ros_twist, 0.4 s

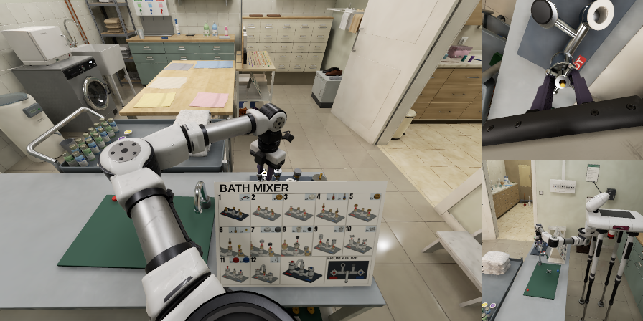R 722 -86 982, -2 1 -100, -73 -68 1, 31. Base. Camera 254 0 1462, 75 0 -66, 0 -100 0

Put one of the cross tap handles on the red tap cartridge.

twist: {linear: {x: 0.000, y: 0.000, z: 0.010}, angular: {x: 0.00, y: 0.00, z: 0.00}}
gripper: {position: 0.046}
cmd_vel: {linear: {x: 0.000, y: 0.000}, angular: {z: 0.000}}
